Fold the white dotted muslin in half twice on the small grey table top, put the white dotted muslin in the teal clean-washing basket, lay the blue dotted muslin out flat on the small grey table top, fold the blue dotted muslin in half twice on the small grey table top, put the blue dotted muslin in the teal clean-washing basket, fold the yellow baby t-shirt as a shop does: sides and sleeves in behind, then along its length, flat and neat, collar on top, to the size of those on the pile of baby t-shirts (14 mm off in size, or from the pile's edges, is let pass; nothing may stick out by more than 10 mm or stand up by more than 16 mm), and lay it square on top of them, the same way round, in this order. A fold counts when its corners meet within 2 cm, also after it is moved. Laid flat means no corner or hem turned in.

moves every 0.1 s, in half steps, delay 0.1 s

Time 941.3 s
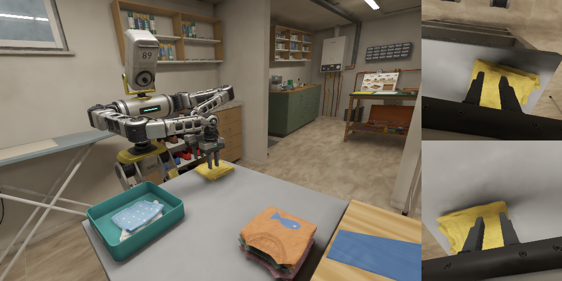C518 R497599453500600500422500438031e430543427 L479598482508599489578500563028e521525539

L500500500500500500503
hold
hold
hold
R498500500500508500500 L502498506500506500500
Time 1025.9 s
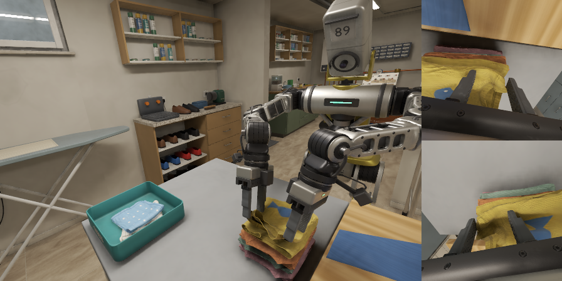C518 R525590361488595470570529566056e545544448 L545590341469595490430471435056e630539367

R490494490494500506500 L490494490494500506500
R492494492494500506505 L490494490494500506505
R494494492494500504500 L494494492494500504500
R494496494496500502500 L496494494
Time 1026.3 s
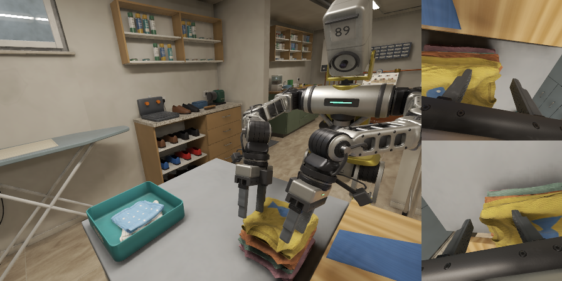C518 R523589359484593466568535564070e544544448 L543589339465593486432465436070e631538367

L498498498498500502500
L498500500
hold
hold
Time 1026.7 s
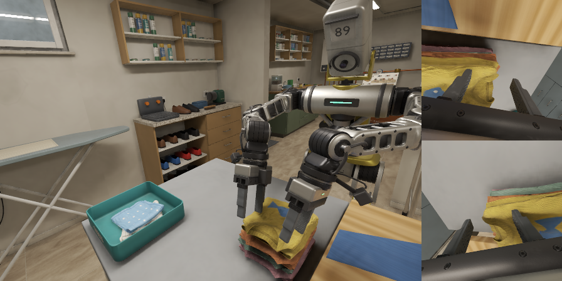C518 R522589359484592465568536564070e544544448 L542589338464592486432464436070e631538367

hold
hold
R500498500500500502492 L500498502500498498492
R500494502502500502477 L502496502500498498478
R500492502504500500500 L502494500500498496500
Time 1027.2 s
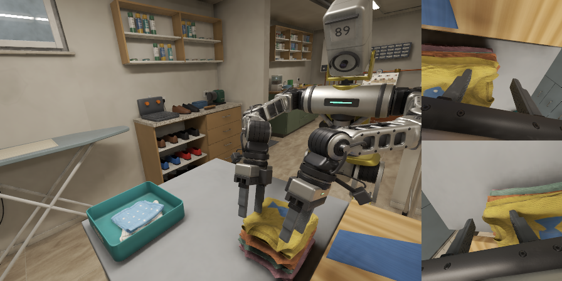C518 R522588359483593466568536564047e544544448 L542588339465593485432464436048e631538367

R500494502504498500484 L504494498500496496484
R500494502504498500500 L502494502500496496500
R498496502506500500484 L502496502502498494484
R500500500506500498500 L502500500
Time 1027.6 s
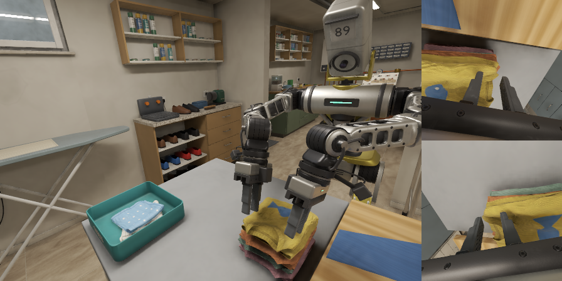C518 R522587359484594469567533566015e546542446 L543587339469594485432467434016e629537369

R502506502504500498485 L502506500502498496484
R500512502504500498500 L502512500502500496500
R500518502502500496500 L500518502504500498500
R500518500 L502518500
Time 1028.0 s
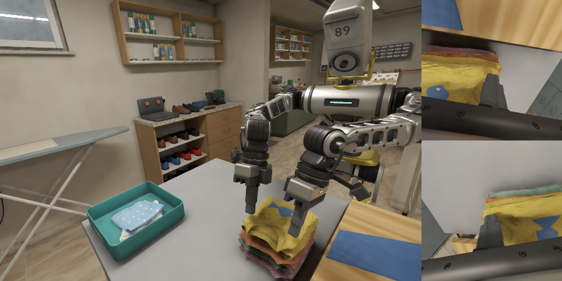C518 R522589359486595472568530567000e547542445 L543589339471595487432470433000e627538371

R500516500 L500516500
R500516500 L500518498
R500520498 L498524498
R498524498502500500500 L498526498
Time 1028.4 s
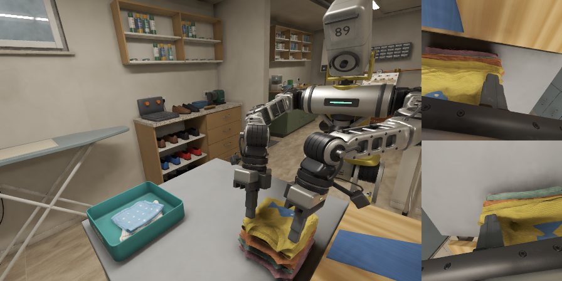C518 R522593359486595471568530567000e547544445 L543593338471595487432470433000e626540371

R498524498 L498524500
R498520500 L500522500
R500514500 L500516498
R500508500 L500508498
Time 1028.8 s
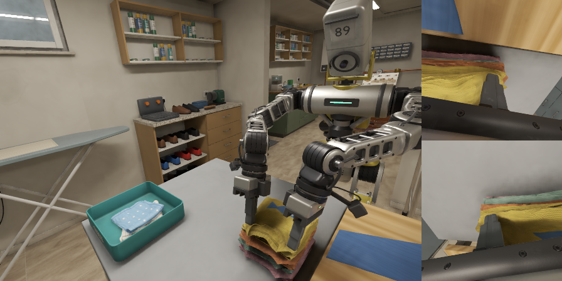C518 R522597359487595472568529567000e549546444 L543598338471595487432470433000e626542372

hold
hold
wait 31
R500504500 L500504500
R500506500 L500506500
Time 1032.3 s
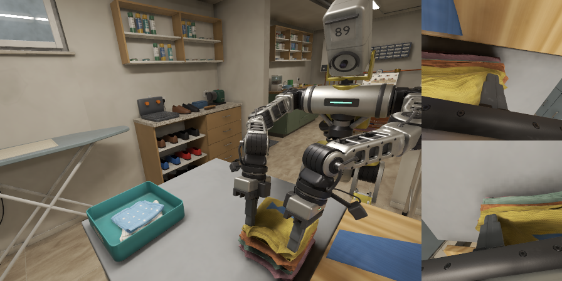C518 R522598359486595472568529567000e549546444 L543598338471595487432470433000e626542373

L500506500
R500502500
hold
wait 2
R500504500 L500504500
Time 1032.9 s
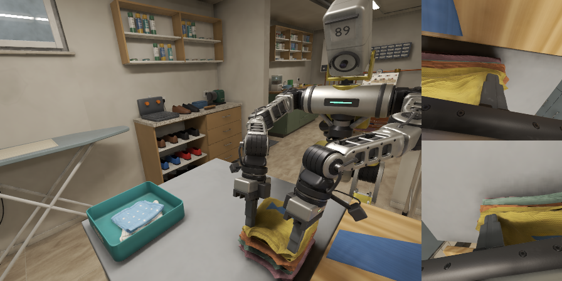C518 R522598359486595472568529567000e549546444 L543599338471595487432470433000e626543373

R500506500 L500508500
hold
hold
hold
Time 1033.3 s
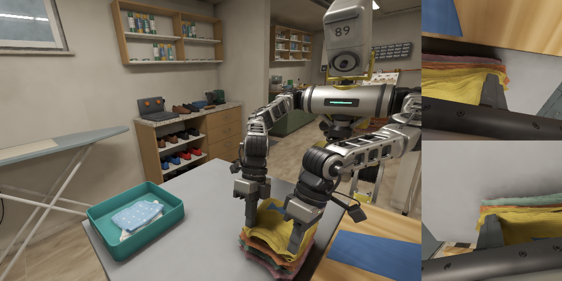C518 R522599359486595472568529567000e549547444 L543600338471595487432470433000e625543373

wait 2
R500492500 L500492500
R500484500 L500482500500500498500
R502472502 L502470502
R502466506502500498500 L506462506502500498500e505476488
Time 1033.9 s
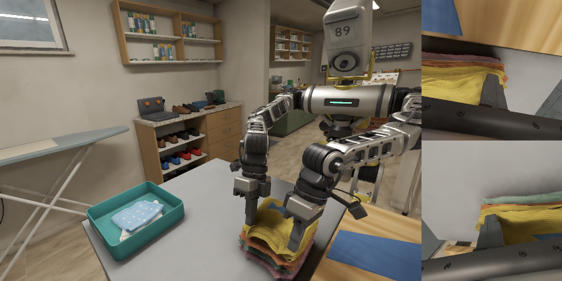C518 R522596359487595472568529567000e548546444 L543597339472595487432471433000e626541373

R504462510504500496500 L510458506504500498500e509472486
R509462514506500496500 L514458509506500496500
R515466519508500492500 L519464515508502492500
R517468523510500490500 L523470517510500490500
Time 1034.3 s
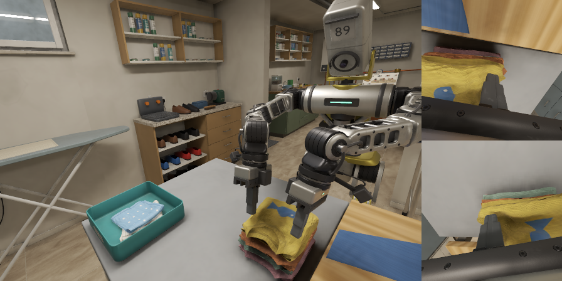C518 R525587363491597477570522568000e547542445 L547587341477597492430477432000e628536370

R515476521510500490500 L521476515510500490500
R513484517508500492500 L517484513510500492500
R506492510 L508492510
hold
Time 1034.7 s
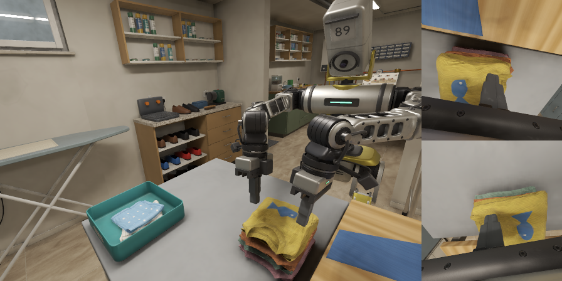C518 R527584366496598481570516569000e546540446 L550584343481598497429484431000e628534370

hold
hold
R506502504504500498510 L506502506502500496510
R514504509508500496517 L511504512504500494517
R521506513510500496500 L515506517504500490500
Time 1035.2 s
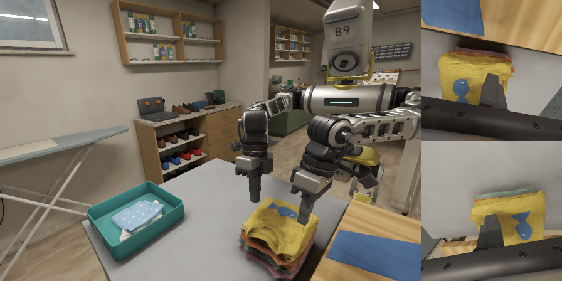C518 R528584366497598483571514569017e546540445 L551584344483598497429486431016e628534369

R525510517512500495509 L519510521505500488509
R525516517512500493500e500498500 L519516525505500488500
R523520517512502493504e500500500 L521520523505500488504e504506496
R517524517510502496500e500510496 L519524517506500490500
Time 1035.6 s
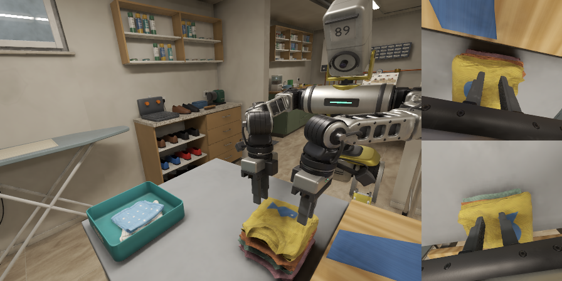C518 R533587370501600491571506570030e547540445 L555587349491600501428494430030e628535369

R515526513508500496500 L513524511506498492500
R508524508 L506526508
R502518502502500498500 L502520504
R500518500 L500518500
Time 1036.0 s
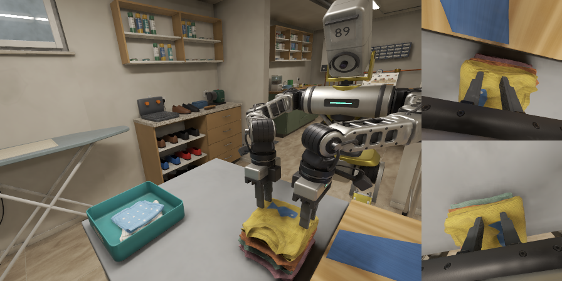C518 R535592372503600496572501570030e547543445 L557592351496600504429500430030e628537369

R500522500 L500522500
R500524500 L500526500
R500524500 L500524500
R500520500 L500520500
